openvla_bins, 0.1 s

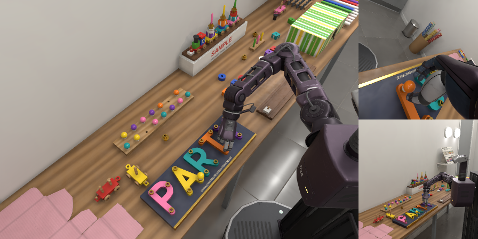R 190 96 1067, -4 61 79, -20 77 -60, 34, tips 12 14 105, 20 60 106, 5 61 105, -9 36 48, -18 35 43. Base. Camera 994, -1 -61 -79

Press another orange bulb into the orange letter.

119 114 132 126 136 139 171 128 128 128 128 128 128 128 128 128 128 127 131 128 127 130 128 128 128
